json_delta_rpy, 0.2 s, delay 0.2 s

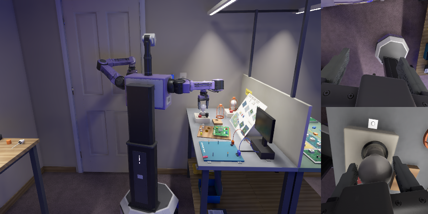R 464 -374 118, 0 0 -100, 58 -82 0, 69. L 471 350 324, 0 0 -100, 0 -100 0, 94. Base. Camera -1537 -666 731, 90 32 -29, 33 -94 -1

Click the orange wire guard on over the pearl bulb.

{"right": {"position": {"x": 0.9, "y": -1.1, "z": 24.3}}}
